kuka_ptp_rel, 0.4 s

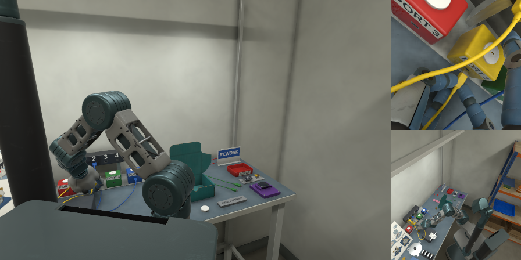R joints -17 -65 34 106 33 17 124, 458 475 31, 56 21 -80, 49 -87 11, 5, tips 0 -9 156, 94 0 158, 0 15 159, -24 0 157. Torso joints 569. Base. Camera -305 -121 543, 94 18 -27, 19 -98 0

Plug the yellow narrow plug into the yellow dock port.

PTP_REL {A1 -0.17, A2 0.94, A3 0.62, A4 -1.20, A5 -0.28, A6 0.20, A7 -0.84}
GRIP(0.0)
